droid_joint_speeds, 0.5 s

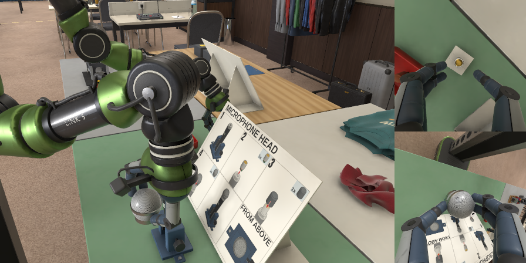R joints 29 -4 119 -5 -110 -150, 346 -333 269, -27 47 -84, -40 74 54, 43, tips 0 -32 145, 12 28 145, -12 29 146. L joints 6 19 58 34 -47 109, 647 248 85, 15 13 -98, 72 -70 1, 50, tips 0 34 145, 12 -33 147, -12 -33 147. Torso joints 816. Base. Camera 333 -773 632, 19 86 -46, 98 -21 1

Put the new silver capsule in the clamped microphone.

[0.00, 0.00, 0.00, 0.00, 0.00, 0.00, 0.77, 0.000, 0.000, 0.000, 0.000, 0.000, 0.000, 0.000, 0.000, 0.000, 0.00, 0.14, -0.30, -0.43, 0.35, 1.15, 0.68, 0.000, -0.004, 0.000, 0.000, 0.006, 0.000, 0.000, 0.006, 0.000, 0.000, 0.000, 0.000, 0.000]
